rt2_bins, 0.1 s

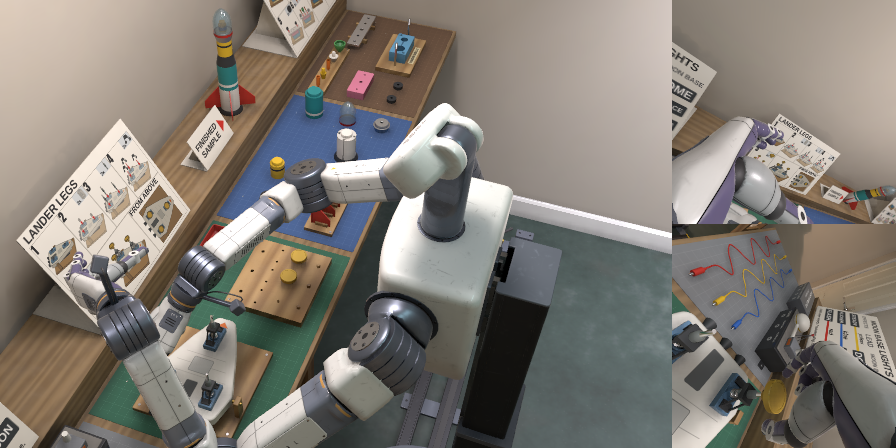R 562 175 1005, 45 2 -89, -4 100 0, 38, tips 15 10 124, 15 83 125, 7 43 71, -10 41 62, -21 39 55. L 565 223 1358, 21 -94 -26, -93 -27 26, 96, tips 15 12 123, 21 -106 124, 4 -106 125, -13 -107 122, -28 -104 102. Camera -85 924 2364, 23 -65 -72, -94 -34 1

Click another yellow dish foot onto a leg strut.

0 124 121 137 128 128 127 157 128 128 128 128 128 128 128 128 128 128 128 129 128 128 128 128 128 128 128 128 128 0 128 128 128 128 128 128 128 128 128 128 128 128 128 128 128
